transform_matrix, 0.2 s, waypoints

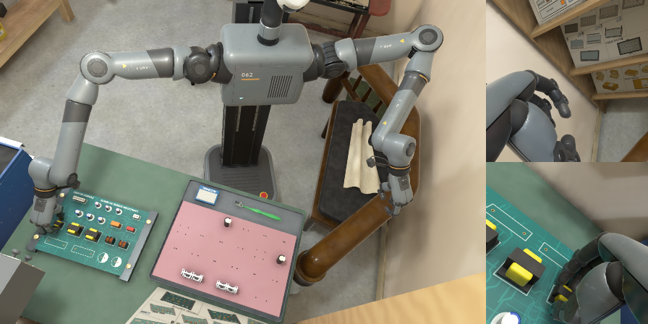R 445 -724 41, 1 0 -100, 93 -38 1, 23, tips 17 26 124, 25 65 125, 6 65 125, -14 43 57. L 511 378 183, 1 0 -100, -97 -26 -1, 11, tips 17 -28 107, 26 -65 109, 6 -44 75, -13 -40 66. Base. Camera 863 -225 1164, -48 13 -87, 11 99 8
right matrix: 0.377 0.926 0.014 0.445 0.926 -0.377 -0.001 -0.724 0.004 0.014 -1.000 0.041; gripper: 0.023; thumb: 0.017 0.026 0.124; index: 0.025 0.065 0.125; middle: 0.006 0.065 0.125; ring: -0.014 0.043 0.057
left matrix: 0.257 -0.966 0.011 0.511 -0.966 -0.257 -0.001 0.378 0.003 -0.010 -1.000 0.183; gripper: 0.011; thumb: 0.017 -0.028 0.107; index: 0.026 -0.065 0.109; middle: 0.006 -0.044 0.075; ring: -0.013 -0.040 0.066
base: 0.000 0.000 0.000

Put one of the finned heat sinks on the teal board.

right matrix: 0.377 0.926 0.015 0.445 0.926 -0.377 -0.002 -0.724 0.004 0.015 -1.000 0.060; gripper: 0.039; thumb: 0.017 0.019 0.124; index: 0.026 0.073 0.125; middle: 0.006 0.073 0.125; ring: -0.014 0.042 0.062
left matrix: 0.257 -0.966 0.011 0.511 -0.966 -0.257 -0.001 0.379 0.004 -0.010 -1.000 0.183; thumb: 0.017 -0.028 0.108; index: 0.026 -0.066 0.109
